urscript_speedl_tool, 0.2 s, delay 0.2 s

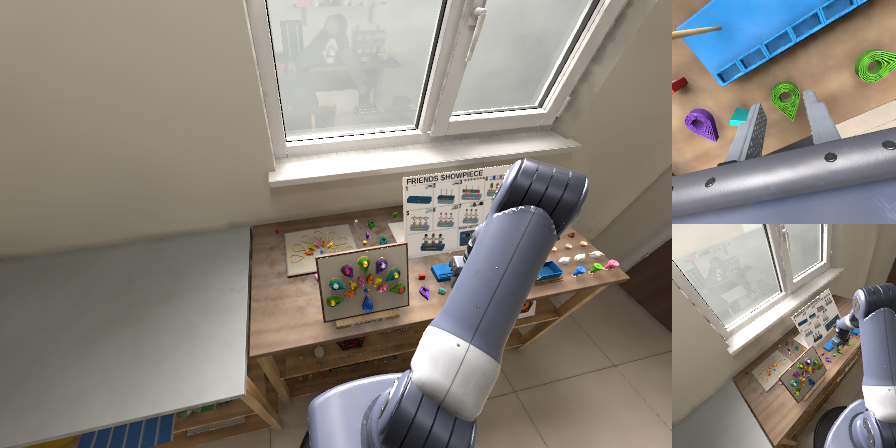R 404 741 462, 0 100 0, 100 0 -2, 40. Base. Camera 785, 0 71 71, 100 0 0

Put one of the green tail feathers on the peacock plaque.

speedl(in_tool([-0.001, 0.005, 0.057, 0.00, 0.00, 0.04]), a=5)
rq_move(163)
set_base([0.000, 0.000, 0.00])
